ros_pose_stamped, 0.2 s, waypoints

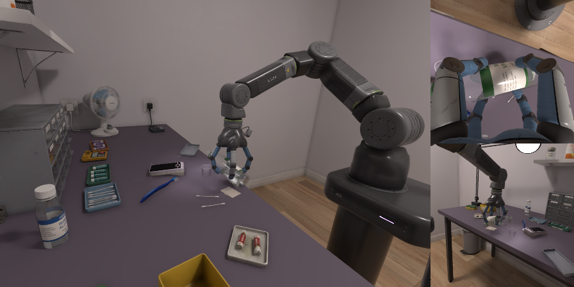R 391 -267 66, -1 3 -100, 45 89 2, 70, tips 0 -45 146, 43 -1 146, -1 42 146, -41 1 146. Camera 765 281 375, -47 -83 -31, -88 48 5
pose: {position: {x: 0.3913, y: -0.2673, z: 0.0665}, orientation: {x: -0.229, y: -0.973, z: -0.013, w: 0.007}}
gripper: {position: 0.0701}
thumb: {thumb_x: 0.0000, thumb_y: -0.0446, thumb_z: 0.1457}
index: {index_x: 0.0430, index_y: -0.0014, index_z: 0.1461}
middle: {middle_x: -0.0015, middle_y: 0.0415, middle_z: 0.1458}
ring: {ring_x: -0.0413, ring_y: 0.0010, ring_z: 0.1456}

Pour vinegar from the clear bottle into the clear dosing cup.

pose: {position: {x: 0.3890, y: -0.2660, z: 0.0633}, orientation: {x: -0.231, y: -0.973, z: -0.016, w: 0.011}}
gripper: {position: 0.0553}
thumb: {thumb_x: 0.0000, thumb_y: -0.0346, thumb_z: 0.1435}
index: {index_x: 0.0269, index_y: 0.0094, index_z: 0.1418}
middle: {middle_x: 0.0092, middle_y: 0.0265, middle_z: 0.1418}
ring: {ring_x: -0.0264, ring_y: -0.0091, ring_z: 0.1416}
